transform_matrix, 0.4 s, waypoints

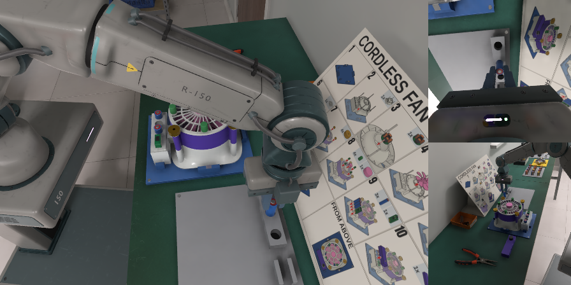R 667 -93 64, -1 -2 -100, 97 22 -1, 17. Camera 605 -335 542, -10 61 -78, 99 10 -5
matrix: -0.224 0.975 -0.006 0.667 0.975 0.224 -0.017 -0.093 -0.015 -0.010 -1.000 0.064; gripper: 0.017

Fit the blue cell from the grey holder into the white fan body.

matrix: -0.224 0.974 -0.006 0.666 0.974 0.224 -0.016 -0.093 -0.014 -0.010 -1.000 0.081; gripper: 0.000
